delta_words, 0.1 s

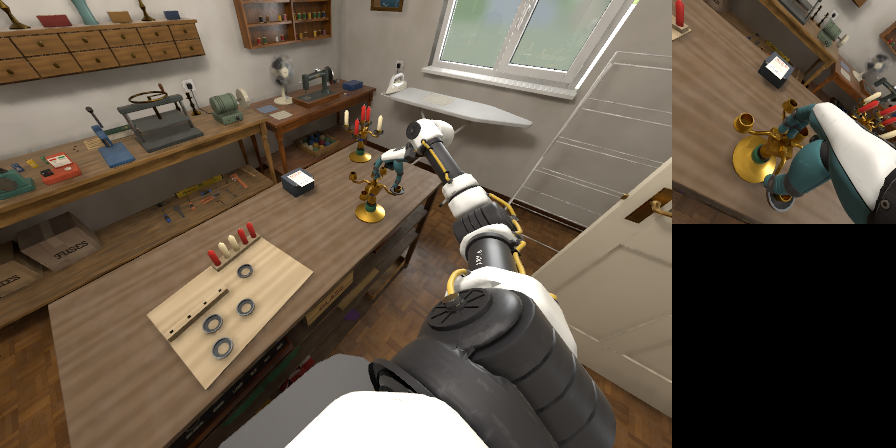R 179 469 672, -6 100 2, -75 -5 66, 61, tips 15 9 125, 24 85 126, 7 85 126, -10 40 66, -21 39 59. Base. Head -37 46. Camera 696, 0 72 69, 100 0 0

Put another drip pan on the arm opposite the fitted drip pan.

R left 55 down 6 near 27 tipnear 1 ccw 10 open 1t500499500i500499500m500500500r500500500l501500500 B500500500 E500500
